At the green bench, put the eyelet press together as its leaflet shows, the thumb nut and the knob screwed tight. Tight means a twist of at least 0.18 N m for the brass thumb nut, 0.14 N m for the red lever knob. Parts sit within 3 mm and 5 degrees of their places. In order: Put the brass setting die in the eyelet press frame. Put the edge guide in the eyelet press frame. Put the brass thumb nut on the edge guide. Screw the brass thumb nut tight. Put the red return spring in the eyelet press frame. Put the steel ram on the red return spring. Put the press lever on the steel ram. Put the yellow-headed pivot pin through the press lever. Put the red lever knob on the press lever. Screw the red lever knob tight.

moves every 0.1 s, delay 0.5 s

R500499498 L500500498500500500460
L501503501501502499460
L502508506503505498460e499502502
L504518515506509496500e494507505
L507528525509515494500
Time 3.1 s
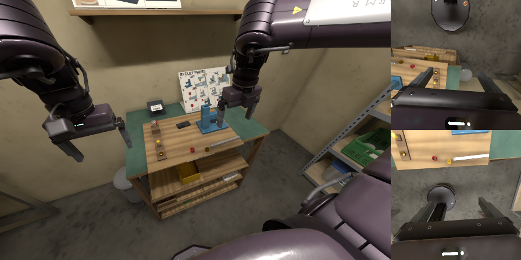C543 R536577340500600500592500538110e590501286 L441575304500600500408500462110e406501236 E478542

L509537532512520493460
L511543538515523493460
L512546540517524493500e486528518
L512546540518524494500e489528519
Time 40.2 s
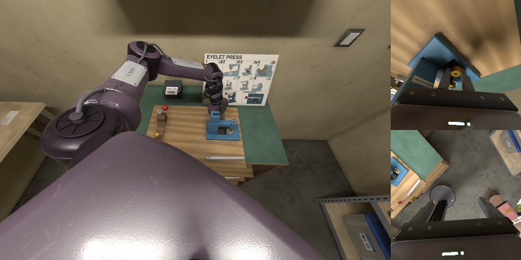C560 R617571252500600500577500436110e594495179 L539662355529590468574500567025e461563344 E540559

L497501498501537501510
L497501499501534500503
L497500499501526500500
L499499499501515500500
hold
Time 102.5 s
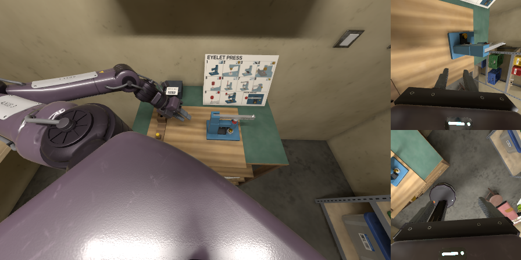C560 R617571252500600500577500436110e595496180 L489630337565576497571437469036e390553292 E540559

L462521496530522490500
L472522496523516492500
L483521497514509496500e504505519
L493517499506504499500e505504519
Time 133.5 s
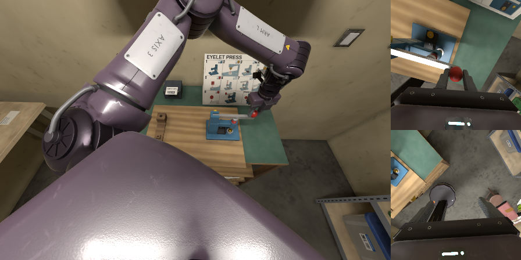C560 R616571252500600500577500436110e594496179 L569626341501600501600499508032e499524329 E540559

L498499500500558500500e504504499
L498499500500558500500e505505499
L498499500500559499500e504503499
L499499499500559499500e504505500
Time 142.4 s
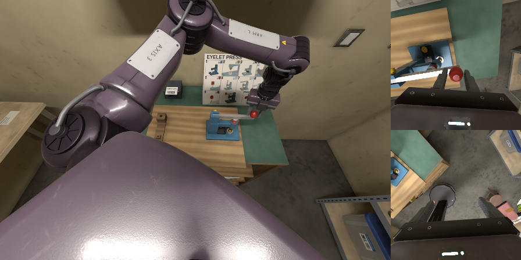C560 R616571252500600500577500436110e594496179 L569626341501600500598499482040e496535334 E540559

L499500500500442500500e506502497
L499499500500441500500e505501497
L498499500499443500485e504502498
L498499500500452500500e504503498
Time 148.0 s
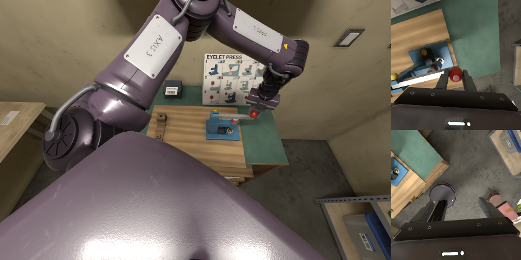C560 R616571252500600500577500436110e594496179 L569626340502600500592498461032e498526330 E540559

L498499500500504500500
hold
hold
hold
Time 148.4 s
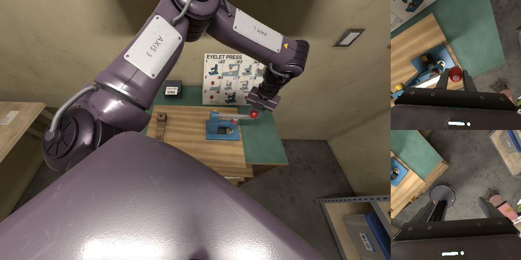C560 R616571252500600500577500436110e594496179 L569626340502600499582498443032e498526330 E540559

hold
hold
L498498499
hold
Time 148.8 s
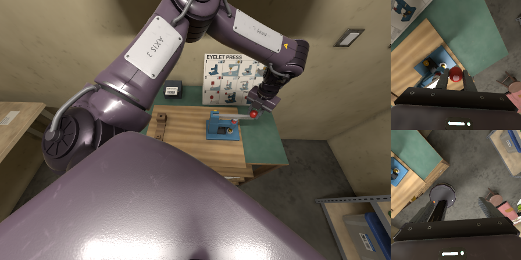C560 R616571252500600500577500436110e594496179 L569626340502600499572498431032e498526330 E540559

hold
L498498500500500500510
L498498500500500500508
hold
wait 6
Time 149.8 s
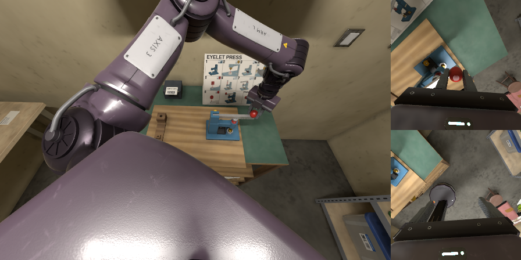C560 R616571252500600500577500436110e594496179 L569626340502600499572498431032e498526330 E540559

hold
L498500499
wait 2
L499500500
hold
L498500500500499500500
L498499500500490500500
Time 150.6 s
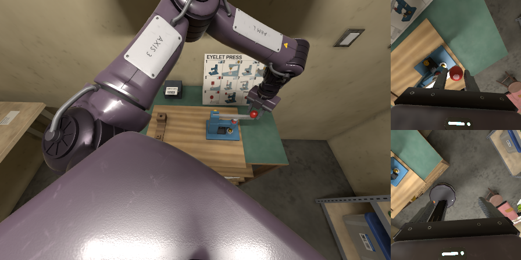C560 R616571252500600500577500436110e594496179 L569626340502600499572498431040e498526330 E540559

L498499500500481500485
L498499499500478499500
L498499499500479500500
L498499500500487500500
hold
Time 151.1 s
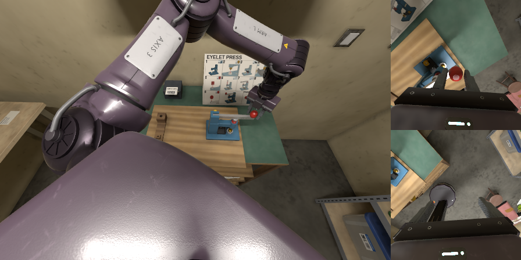C560 R616571252500600500577500436110e594496179 L569626340502600499572498431040e498526330 E540559

hold
hold
hold
hold
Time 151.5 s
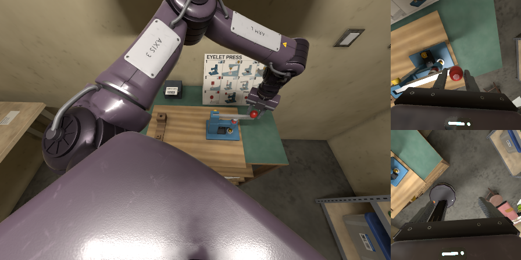C560 R616571252500600500577500436110e594496179 L569626340502600500590498456035e497529332 E540559

L498500499500513500500
L498500499500528500500
L498500500500541500500
L498500500500550500500e506497495
L499500500500553499500e505500497
L499500500500554499500e505502498
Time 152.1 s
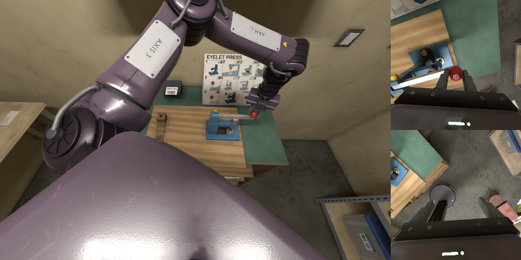C560 R616571252500600500577500436110e594496179 L569626340502600500591498460032e497529332 E540559

L499500500500554500500e505503498
L499500500500553500500e505502497
L499499499500554500500e504503498
L499499499500554500500e505503498
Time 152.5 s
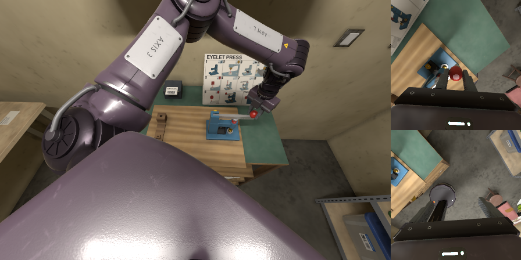C560 R617571252500600500577500436110e594496179 L569626341501600499554498416032e498526330 E540559

L499500500500554500500e505504498
L498499500500498500500e502502499
hold
hold
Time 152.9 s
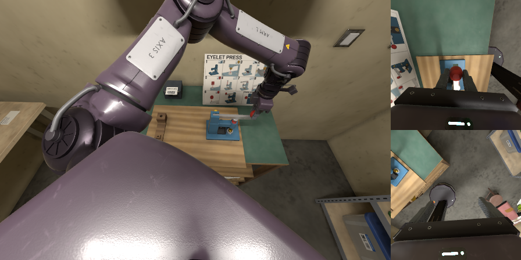C560 R617571252500600500577500436110e594496179 L569626341500600498475498403032e500526329 E540559

L498499499500499500504
hold
hold
L497499499500507500500
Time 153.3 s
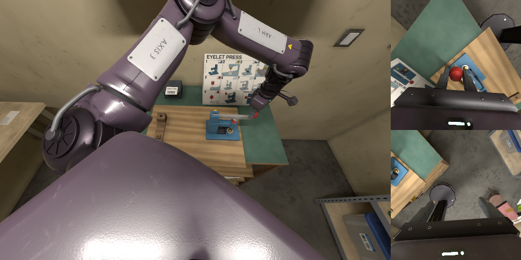C560 R616571252500600500577500436110e594496179 L569626341499600498433498426032e500527329 E540559

L497499500500517499500e501503501
L497500501500523499500
L498500501500524500500
L498499501500517500500
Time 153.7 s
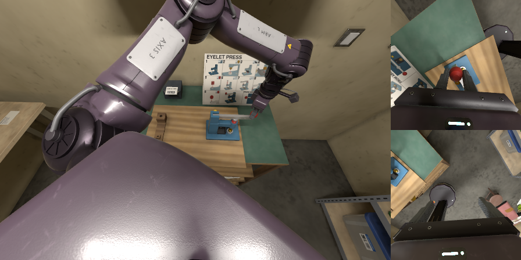C560 R616571252500600500577500436110e594496179 L569626340499600498440498420032e500527329 E540559

hold
hold
L498499502
L498499503501499500500
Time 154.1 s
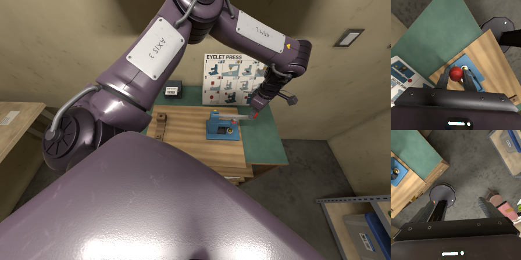C560 R616571252500600500577500436110e594496179 L569626340499600498428498431032e499527329 E540559

hold
hold
hold
L498499500500500499517
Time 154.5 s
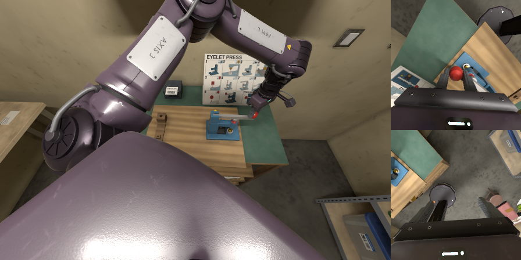C560 R616571252500600500577500436110e594496179 L569626341499600498416498445032e500526329 E540559

hold
hold
hold
hold
hold
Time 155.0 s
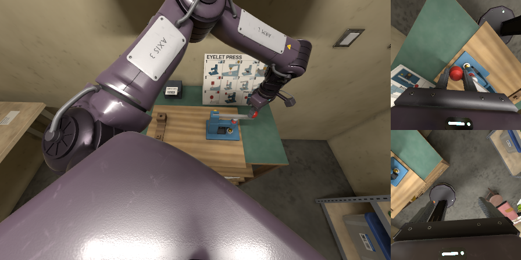C560 R616571252500600500577500436110e594496179 L569626341499600499417498444032e500526328 E540559

hold
hold
L499493499
L498485500
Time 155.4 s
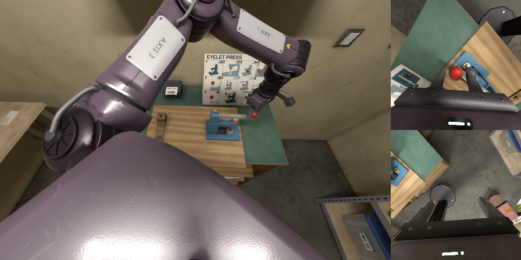C560 R616571252500600500577500436110e594496179 L568626341499600498417498444049e500526329 E540559

L495474500
L490467500
L475466502
L459470505
L447482508
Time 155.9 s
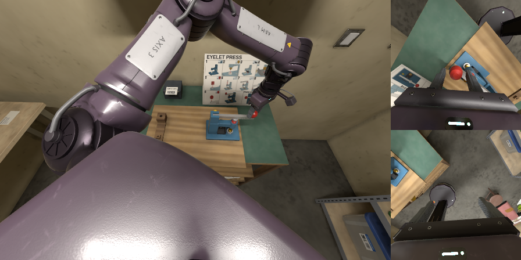C560 R616571252500600500577500436110e594496179 L569625341499600498417499444049e500525328 E540559

L443495509
L446500508
L455500506
L469500503500500501500
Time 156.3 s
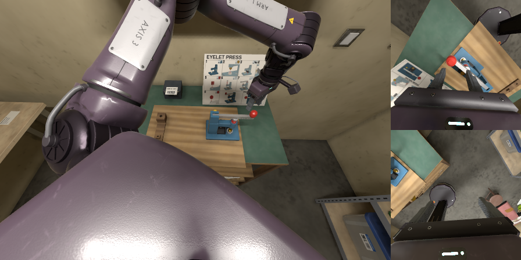C560 R616571252500600500577500436110e593496179 L561610342500600499417499444049e492517329 E540559

L482499501
L491499500
hold
hold
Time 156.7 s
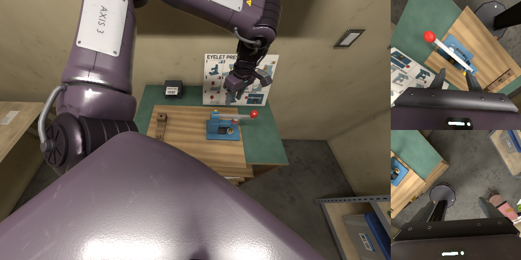C560 R617571252500600500577500436110e595496179 L541608345500600498417499444049e471513334 E540559

hold
hold
hold
hold
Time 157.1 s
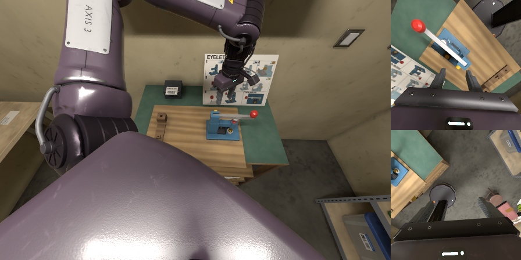C560 R617571252500600500577500436110e594496179 L532608346499600498417499444049e462513335 E540559

hold
hold
hold
hold
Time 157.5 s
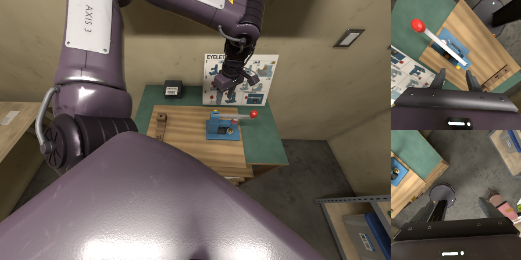C560 R617571252500600500577500436110e594496179 L532608346499600498417498444049e462513334 E540559

hold
hold
hold
hold
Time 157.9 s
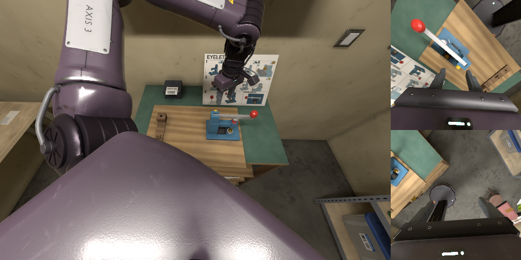C560 R617571252500600500577500436110e594496179 L532608346499600498417498444049e462513335 E540559

done
